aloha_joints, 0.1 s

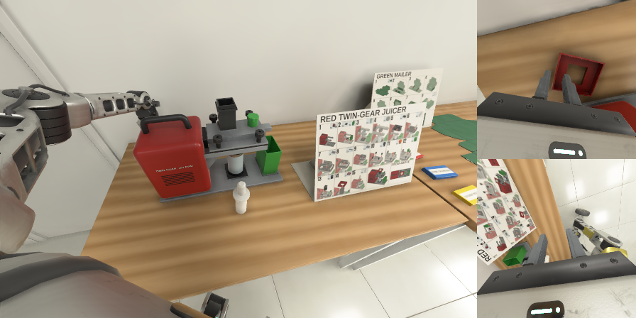R joints 128 64 -102 107 -67 106 110, 380 -300 357, 0 1 -100, -91 -42 0, 38. L joints 84 53 -110 46 -74 58 -4, 552 513 68, 20 2 -98, 9 -100 0, 24. Torso joints 438. Base. Head 18 45. Camera 118 25 514, 67 22 -71, 31 -95 0
[1.472, 0.919, -1.922, 0.800, -1.291, 1.020, -0.072, 0.22, 2.227, 1.113, -1.783, 1.864, -1.177, 1.845, 1.911, 0.35, 0.438, 0.000, 0.000, 0.000, 0.313, 0.785]

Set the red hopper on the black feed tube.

[1.467, 0.918, -1.922, 0.798, -1.292, 1.014, -0.068, 0.22, 2.227, 1.113, -1.783, 1.864, -1.177, 1.845, 1.912, 0.35, 0.438, 0.000, 0.000, 0.000, 0.314, 0.785]
